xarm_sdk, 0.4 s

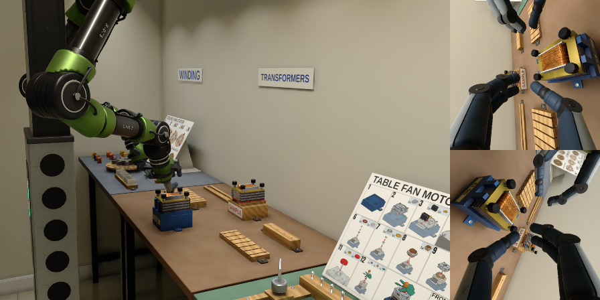R 254 -56 997, 56 67 -49, 23 45 86, 17, tips 0 -18 145, 12 17 147, -12 17 147. L 267 58 999, 67 -55 -50, -50 15 -85, 17, tips 0 18 145, 12 -17 146, -12 -16 146. Base. Camera -216 -1375 1340, 44 88 -17, 90 -44 2
right.set_servo_cartesian([254.2, -56.1, 997.1, 119.8, 5.3, 143.3])
right.set_gripper_position(116)
right.move_thumb(0.0, -17.6, 145.4)
right.move_index(11.5, 16.6, 146.9)
right.move_middle(-11.5, 16.8, 146.6)
left.set_servo_cartesian([267.4, 57.5, 998.8, -120.3, -10.3, -123.8])
left.set_gripper_position(115)
left.move_thumb(0.0, 17.6, 145.1)
left.move_index(11.5, -16.6, 146.4)
left.move_middle(-11.5, -16.4, 146.4)
base.move(0.0, 0.0, 0.0)

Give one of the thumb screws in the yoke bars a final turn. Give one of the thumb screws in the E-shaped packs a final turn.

right.set_servo_cartesian([223.1, -38.3, 991.6, 135.1, 25.2, 199.5])
right.set_gripper_position(115)
right.move_thumb(0.0, -17.4, 145.1)
right.move_index(11.5, 16.9, 147.0)
right.move_middle(-11.5, 16.6, 146.6)
left.set_servo_cartesian([305.7, 71.9, 992.1, -139.0, -29.1, -65.7])
left.set_gripper_position(116)
left.move_thumb(0.0, 17.7, 145.1)
left.move_index(11.5, -17.1, 146.4)
left.move_middle(-11.5, -16.3, 146.4)
